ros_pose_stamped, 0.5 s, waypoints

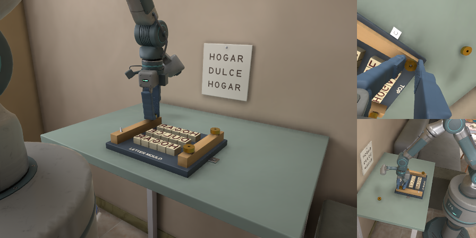R 445 -324 56, 7 -2 -100, 88 -47 7, 26. Base. Camera -348 -220 311, 92 -22 -32, -22 -97 2
pose: {position: {x: 0.4447, y: -0.3244, z: 0.0563}, orientation: {x: 0.857, y: 0.514, z: 0.023, w: 0.028}}
gripper: {position: 0.0260}
base: {forward: 0.0000, left: 0.0000, turn_left: 0.000}

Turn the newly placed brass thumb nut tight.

pose: {position: {x: 0.4370, y: -0.3308, z: 0.0568}, orientation: {x: 0.990, y: 0.138, z: 0.007, w: 0.034}}
gripper: {position: 0.0149}
base: {forward: 0.0000, left: -0.0001, turn_left: 0.000}
